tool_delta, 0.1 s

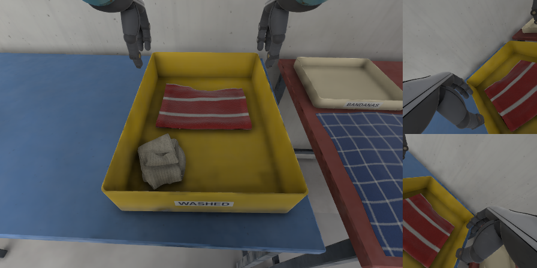R 137 190 384, -1 100 4, 2 -4 100, 50, tips 15 14 124, 21 79 126, 4 79 125. L -127 191 388, 0 100 4, -1 4 -100, 51, tips 15 -14 125, 21 -80 125, 4 -79 125. Base. Head 0 50. Camera 409, 0 77 64, 100 0 0

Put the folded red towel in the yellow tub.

R496484495502500500499t500500500i500501499m500500500 L496516495498500500499t500500500i500500500m500499500
